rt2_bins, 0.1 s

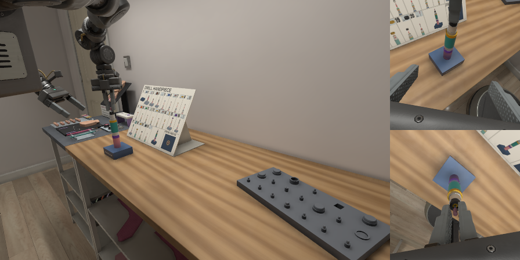R 591 -6 213, -7 -3 -100, 30 -95 1, 12. L 542 130 211, 13 -72 -68, -98 -18 0, 110. Camera -221 -543 390, 93 21 -31, 20 -98 -5

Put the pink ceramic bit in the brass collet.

0 128 128 133 128 128 128 227 128 128 128 128 128 128 0
